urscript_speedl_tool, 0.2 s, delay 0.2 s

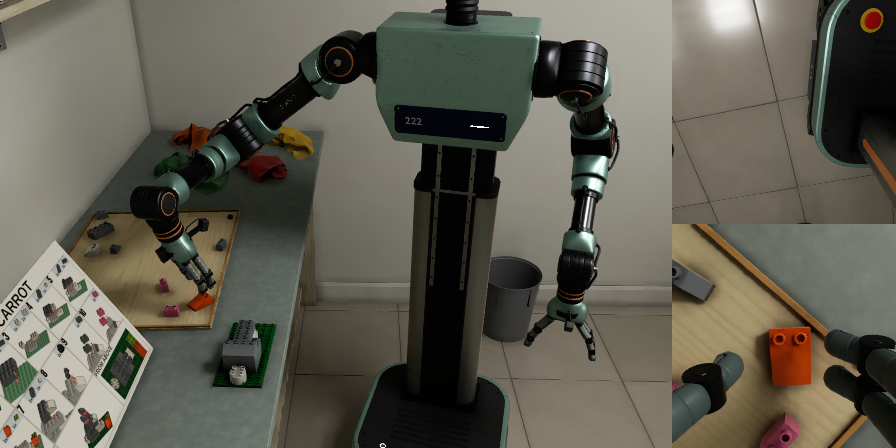R -325 808 1204, 21 95 23, 70 2 -72, 47, tips 0 -33 146, 12 31 147, -12 31 147. L 530 1042 1239, 0 100 0, -95 0 30, 126, tips 0 75 145, 12 -74 147, -12 -74 147. Base. Camera 1681, -1 49 87, 100 2 0

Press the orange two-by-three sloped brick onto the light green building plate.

speedl(in_tool([0.002, -0.002, 0.000, 0.00, 0.00, 0.00]), a=5) # right
rq_move(161) # right
set_thumb([0.000, 0.000, 0.000]) # right
set_index([0.000, 0.000, 0.000]) # right
set_middle([0.000, 0.000, 0.000]) # right
speedl(in_tool([-0.002, 0.001, 0.000, 0.00, 0.00, 0.00]), a=5) # left
rq_move(0) # left
set_thumb([0.000, 0.000, 0.000]) # left
set_index([0.000, 0.000, 0.000]) # left
set_middle([0.000, 0.000, 0.000]) # left
set_base([0.002, 0.000, 0.00])
